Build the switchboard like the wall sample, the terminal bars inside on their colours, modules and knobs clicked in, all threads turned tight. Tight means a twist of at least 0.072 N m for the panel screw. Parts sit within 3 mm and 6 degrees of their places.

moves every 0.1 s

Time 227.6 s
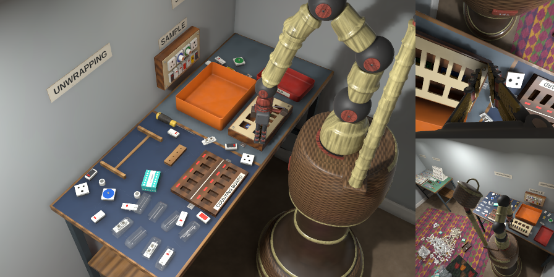C549 R555857560500600500496500400015e590690547

R502498497500439500500
R502499498500439500500
R503499498500440500500
R504499499500440500500
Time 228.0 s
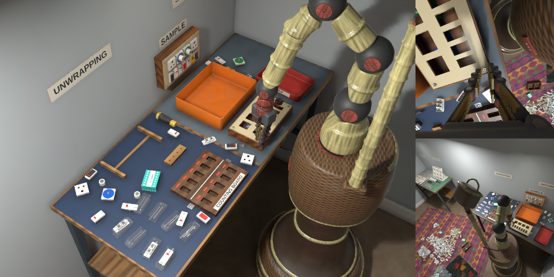C549 R555857559500600500571500430015e590690546

R504498499500439500500
R505499500500439500500
R505499500500439500500
R505499501500440500500
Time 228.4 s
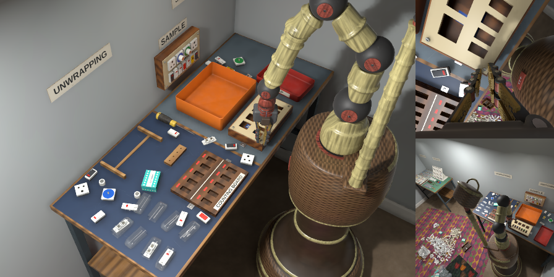C549 R557857559500600500600500507015e590690546

R504499502500440500500
R503500502500440500500
R503501502500452500500
R502500501500474500500
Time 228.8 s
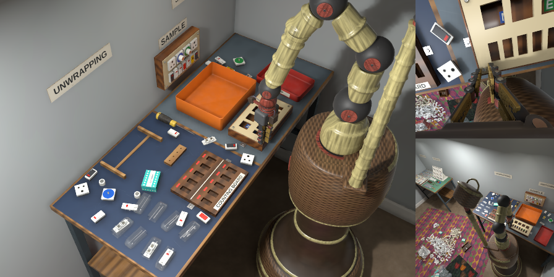C549 R558857559500600500566500575015e590690547

hold
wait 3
R501499501500500500485
hold
hold
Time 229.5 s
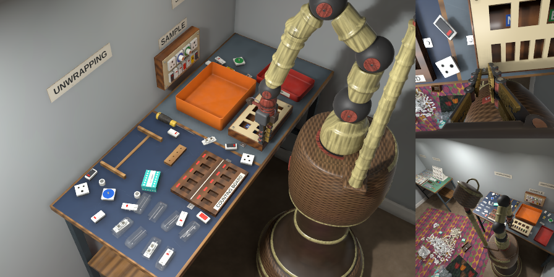C549 R558857560500600500561500580015e590690547

R500499500500501501500
hold
R501499500500504500500
R501498500500513500500
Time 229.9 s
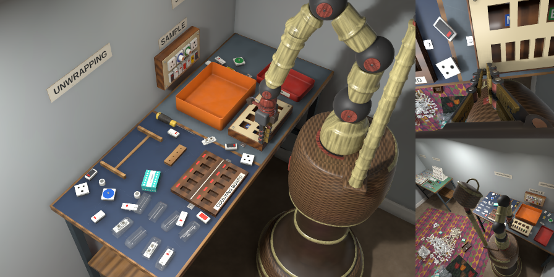C549 R558857559500600500564500577008e590690547

R500498499500526500500
R500498499499542500500
R499498499499553500500
R498498499500559500500
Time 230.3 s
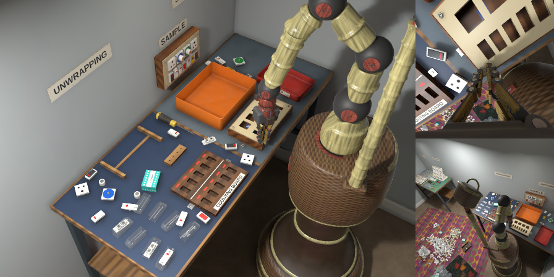C549 R557857559500600500596500527008e590690547

R498498499500561500500
R498498500500562501500
R498498500500561501500
R498498501500561500500
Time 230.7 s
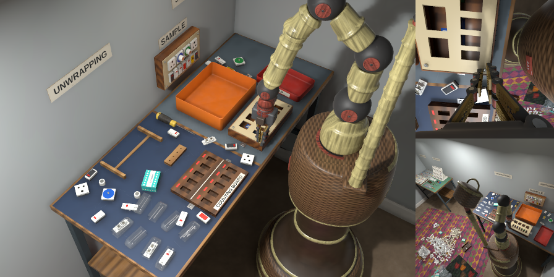C549 R556857559500600501584500446007e589690546

R498498501499561500500
R498498502499562501500
R499498502500561501500
R499498503500561500500
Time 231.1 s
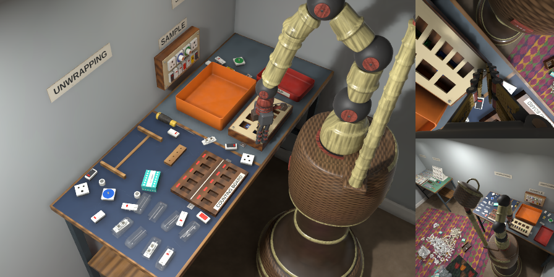C549 R555857560500600500515500401007e589690547

R499498503500561500500
R500498503500561500500
R501498503501561501500
R501498503501561501500
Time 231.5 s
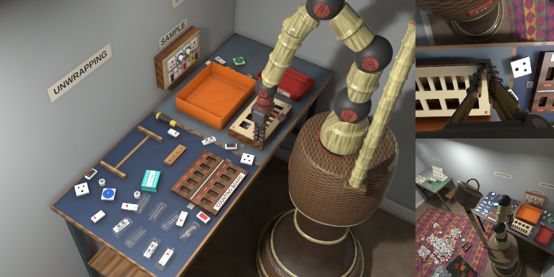C549 R555858561501600500436501423007e589690548

R502498503500561501500
R502498502500561500500
R502498502500562500500
R503498501500561500500
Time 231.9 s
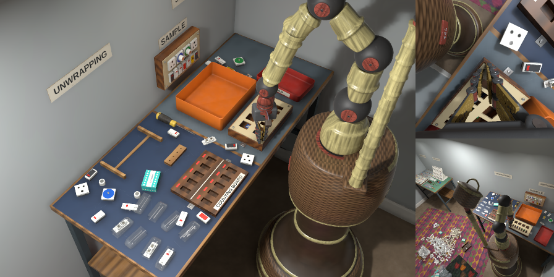C549 R556858562501600499400501497007e589690548

R503498501500561501500
R503498500501561500500
R503498500501562500500
R503498499500561500500
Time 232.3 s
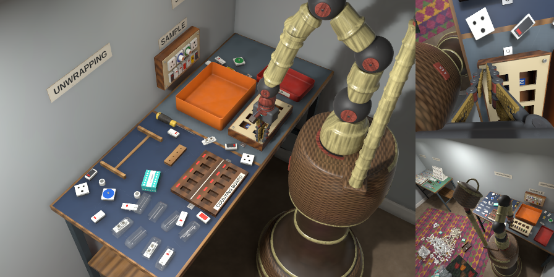C549 R558858561501600500432501573007e589690548

R502498499500561501500
R502498498500561501500
R502498498500558500500
R501498499500538500500
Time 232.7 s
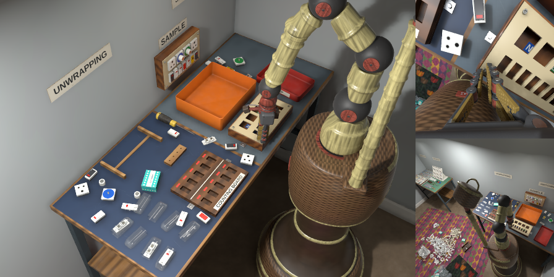C549 R558858560500600500506500600007e590690548

R501498500500516500500
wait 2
R501498501500500500510
R501498501500500500508
hold
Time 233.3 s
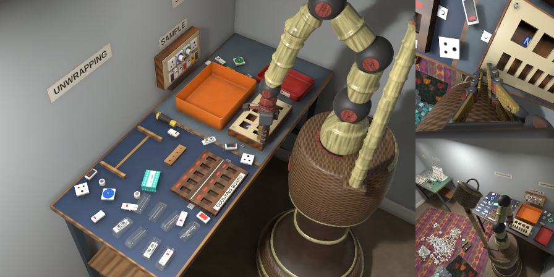C549 R558858560500600500512500599007e590690547

R501497501
hold
hold
hold
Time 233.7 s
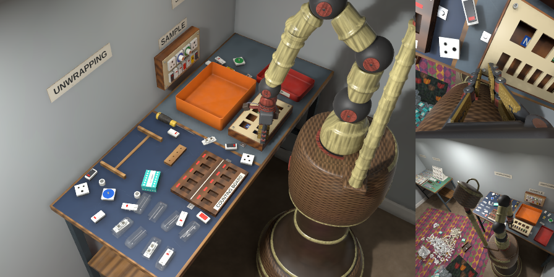C549 R558857560500600500512500599016e590690547

hold
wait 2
R501498500500497500500
R501498501500483500500
R500498502500467500500
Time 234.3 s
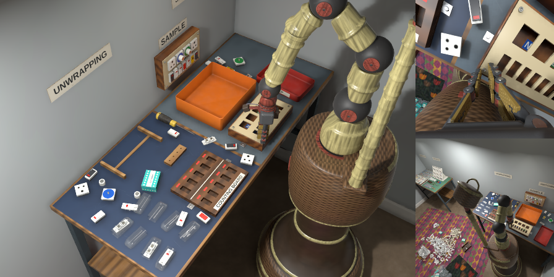C549 R558857561500600500497500600016e590689547

R499499502500453500500
R498499502500445500500
R499499501500442500500
R499498500500442500500
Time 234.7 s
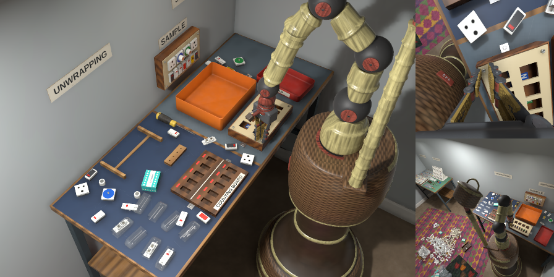C549 R557857561501600500430500571016e590690547

R499498499500442500500
R499499499500441500500
R500499499500441500500
R501499499500441500500
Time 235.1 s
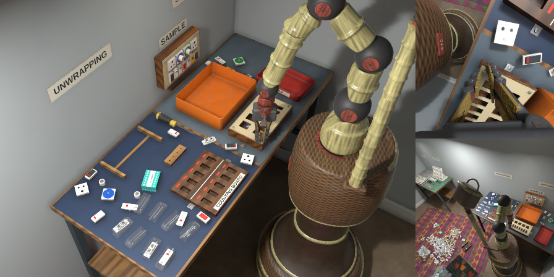C549 R556857561501600500400501498016e589690547

R501498499499441500500
R502499499499441500500
R502499499500442500500
R503499499500442500500
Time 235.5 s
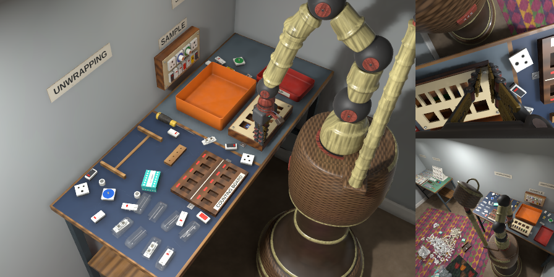C549 R557857560501600500433501426016e589690547

R503498500500441500500
R504498501500441500500
R503499502500441500500
R503499503500441500500
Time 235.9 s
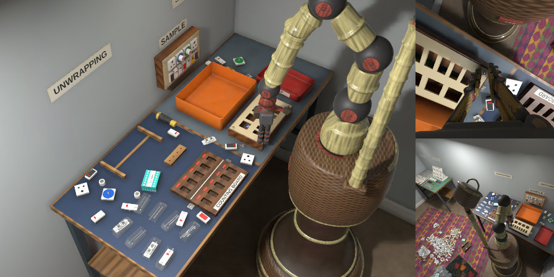C549 R558857560501600500508500400016e590689547

R502499504500441500500
R501498504500442500500
R501499504500442500500
R500499503500445500500
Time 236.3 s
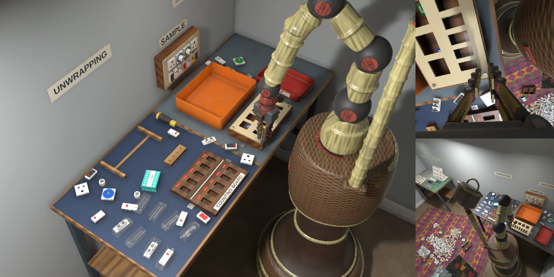C549 R558857562500600500577500437016e589689548

R500501502500463501500
R500501501
hold
R502500501500500500500
hold
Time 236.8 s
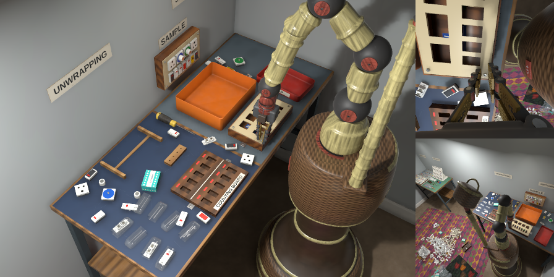C549 R557857562500600500590500456016e589690548

hold
R501500500
R501501500500501500484
hold
R501501501
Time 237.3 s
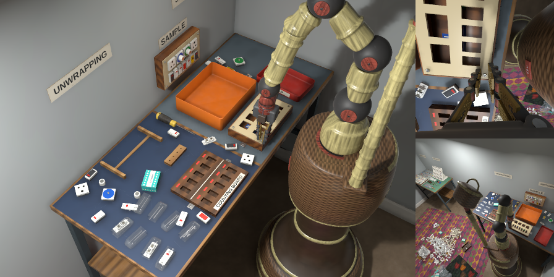C549 R557857562500600500590500456015e589690548

hold
R501501501500501500500
R501501500500502500500
R502500500500508500500
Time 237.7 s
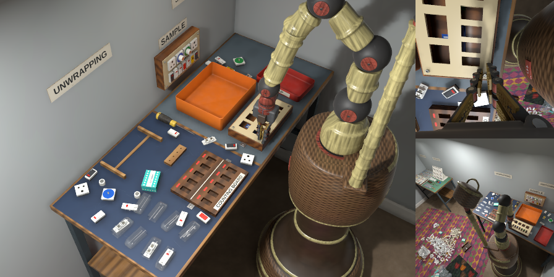C549 R557858562500600500589500455008e589690549

R502500499500519501500
R503499499500533501500
R503499498500545500500
R503499497500552500500
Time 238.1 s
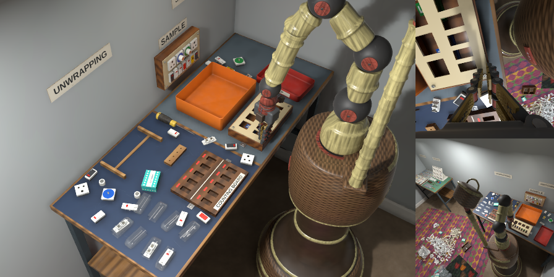C549 R558858562500600500564500424007e589690548

R502499497500554500500
R501499496500554500500
R500499496500553500500
R499499496500553500500
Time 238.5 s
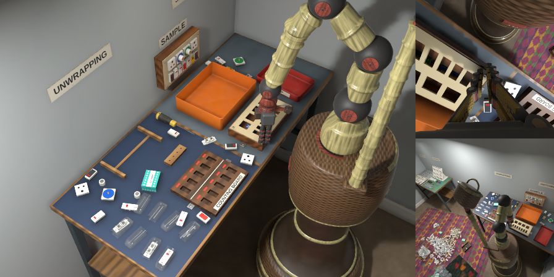C549 R559858560501600500496500400007e589690547

R499499497500554501500
R498499497500554501500
R497499498500554500500
R497499498500554500500
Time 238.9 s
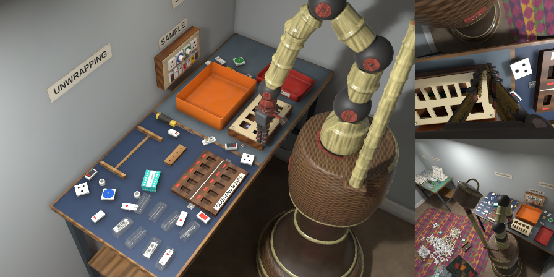C549 R558858559501600500429501429007e589690547

R496499499500554500500
R496499500500552501500
R496499501500550501500
R496499501500549501500
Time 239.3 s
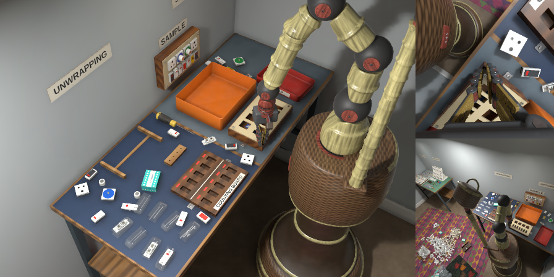C549 R557858558501600500400501493007e589690546

R497499501500548501500
R497499501500546501500
R497500502500541501500
R498500502500530501500
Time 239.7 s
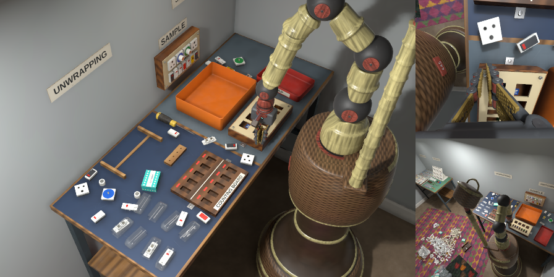C549 R555858559501600500415501553007e588690547

R499499502500516501500
hold
hold
R501499500500500500500
